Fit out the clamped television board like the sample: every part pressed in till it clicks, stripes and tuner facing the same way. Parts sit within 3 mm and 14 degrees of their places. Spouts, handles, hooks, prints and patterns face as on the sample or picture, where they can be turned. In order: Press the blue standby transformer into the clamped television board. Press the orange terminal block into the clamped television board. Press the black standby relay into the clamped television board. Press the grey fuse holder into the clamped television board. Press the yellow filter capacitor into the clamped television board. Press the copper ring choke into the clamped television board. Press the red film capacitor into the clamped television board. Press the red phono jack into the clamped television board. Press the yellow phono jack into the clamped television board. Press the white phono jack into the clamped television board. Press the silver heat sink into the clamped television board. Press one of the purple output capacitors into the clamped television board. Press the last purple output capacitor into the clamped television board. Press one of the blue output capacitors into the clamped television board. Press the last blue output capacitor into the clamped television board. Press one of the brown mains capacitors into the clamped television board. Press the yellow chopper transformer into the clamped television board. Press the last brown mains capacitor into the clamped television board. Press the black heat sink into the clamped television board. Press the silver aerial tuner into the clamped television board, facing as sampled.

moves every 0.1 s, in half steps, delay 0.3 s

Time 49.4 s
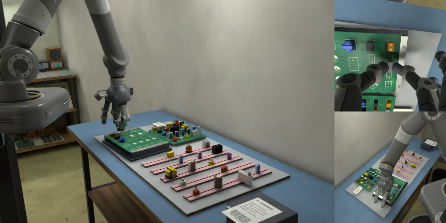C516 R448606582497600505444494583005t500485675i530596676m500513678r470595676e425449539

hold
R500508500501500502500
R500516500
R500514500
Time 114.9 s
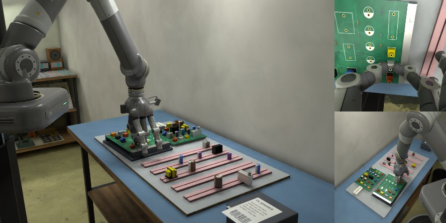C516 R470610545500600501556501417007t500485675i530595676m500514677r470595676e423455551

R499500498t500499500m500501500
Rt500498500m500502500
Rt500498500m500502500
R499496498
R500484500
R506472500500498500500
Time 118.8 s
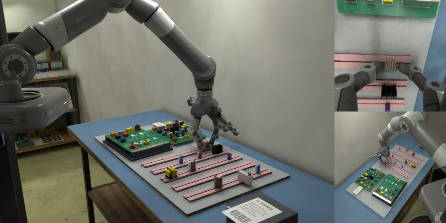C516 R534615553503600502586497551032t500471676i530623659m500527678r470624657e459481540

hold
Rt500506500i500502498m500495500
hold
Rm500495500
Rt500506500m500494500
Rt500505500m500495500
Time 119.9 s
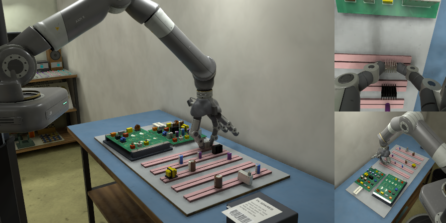C516 R534616553503600502586497551019t500478676i530622660m500520679r470624658e459481540

R500488500i500492506r500492506
R498474499i500494504r500492505
R487454500i500496503r500492505
R470434498i500496502r500492505
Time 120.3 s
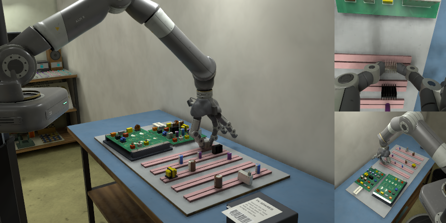C516 R534615553503600502586497551016t500480675i530614666m500519678r470614665e459480540

R443436498501498498500i500496502r500492505
R415458496r500492505
R399480497500498500500i500495503r500494503
R394494496i500494503
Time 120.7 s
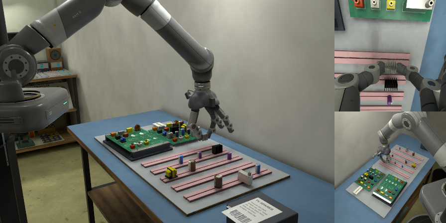C516 R530604553504600502586496551016t500480675i530607671m500519678r470605672e451469538

R391500497501498502500
R391500497500496500500i500496502r500498501e445458498
R393500496i500496502r500498501e443462498
R393500496e446466493
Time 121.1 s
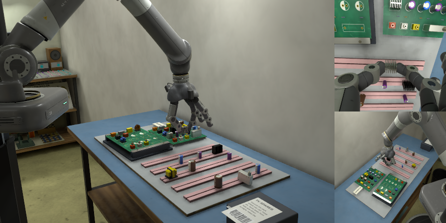C516 R508600552505600503585494552016t500480675i530601674m500519678r470597675e438456536

R394500496501498502500e449468488
R394500496e449470488
R399504497500498500500e453474491
R408510498500498500500e465482494
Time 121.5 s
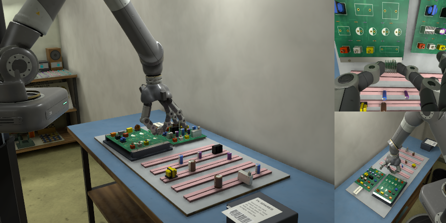C516 R484600551506600503584494554016t500480675i530597676m500519678r470596676e426448534

R430516498e483492499
R460522497e502502506
R483520499
R496516499
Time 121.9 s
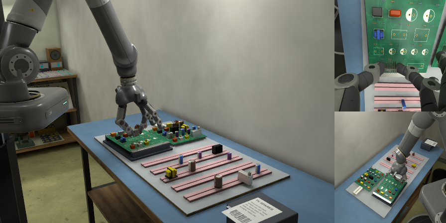C516 R462602551506600504583493555016t500480675i530596676m500519678r470595676e418444533

R498510501
hold
hold
hold
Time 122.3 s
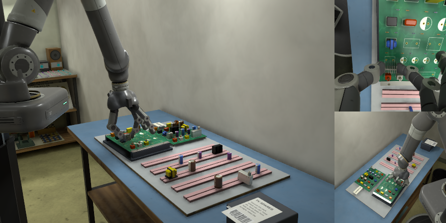C516 R459606550506600504583493555016t500480675i530596676m500519678r470595676e420445534

R502506499501500502500
R504514499499500504500
R504514499
R502510499
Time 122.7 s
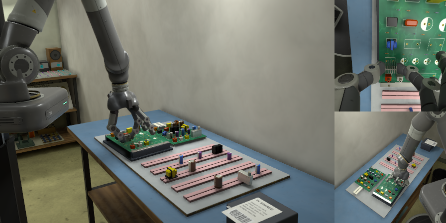C516 R459606550505600504583494555016t500480675i530596676m500519678r470595676e421446534

R499506498
R499506498
R500504500
hold
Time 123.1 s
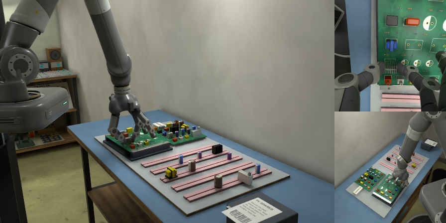C516 R459609550504600503583495555016t500480675i530596676m500519678r470595676e424447535

hold
R500508500
R498518501
R498522499
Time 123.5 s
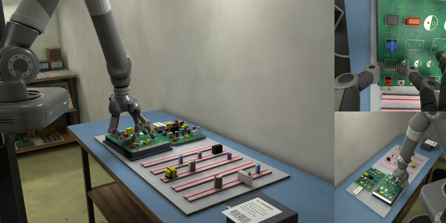C516 R459609550504600503583495555016t500480675i530596676m500519678r470595676e424448535

R499528498
R499530498
R500532500
hold
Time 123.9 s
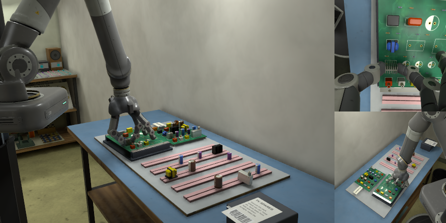C516 R459610550504600503583495555016t500482674i530596676m500520677r470595676e426448536

R500528500
R502514499
R502502501
R502500499
hold
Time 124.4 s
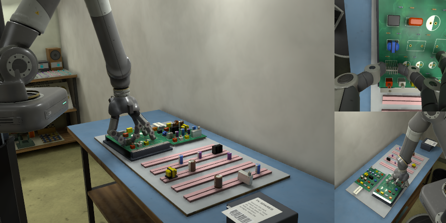C516 R459610550504600503583495555016t500481674i530596676m500520676r470595676e425448536

R500502500
hold
Rt500517493i500499500m500472488
R500500500t500506498m500490497
Rt500499500i500501500m500501500
R502500499t500498500i500501500m500502500
Rt500497500m500502500
R502498499
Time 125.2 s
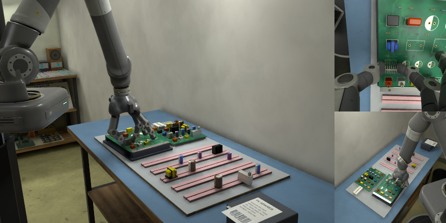C516 R459610550504600503583495555019t500479675i530596676m500521677r470595676e425448535

R501496502
R501484502
R506468498500498500500
R528454490500490500500
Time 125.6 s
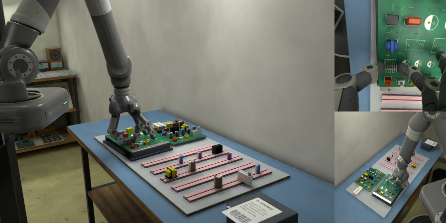C516 R459609550504600503583495555023t500476675i530597676m500523677r470595676e425448535

R556450484500482500500i500502499r500502499
R579466477498476501500t500498500i500514492m500501500r500515492
R594484472498472501500i500517490r500517490
R600496472500470500500t500497501i500516490m500502501r500516490e553522488
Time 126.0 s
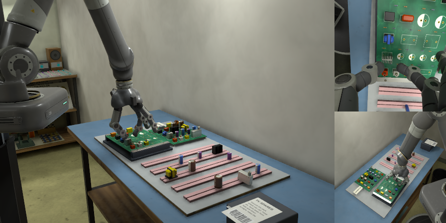C516 R465600549504600504579495561024t500476675i530597676m500523677r470596676e420444530

R602500470500470500500i500514490r500514490
R602500470500470500500i500511491r500512490
R600500470499470498500i500508493r500508493
R600500470499470498500r500504496
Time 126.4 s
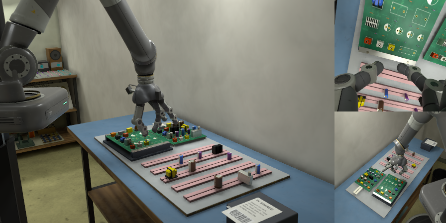C516 R487598542502600504563496577028t500474676i530617664m500525678r470616664e430448527

R600500472499470498500i500505496r500503497
R602500472500470500500
R602500470500470500500i500502498
R600500470499470498500r500503497
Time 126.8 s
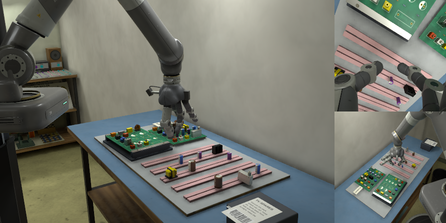C516 R509598536501600504543496590028t500473676i530622659m500525678r470620661e443455522

R600500470499470498500r500506494
R600502472499470498500e553558482
R598510471499470498500r500507494e552562485
R581526476501476498500e549564483
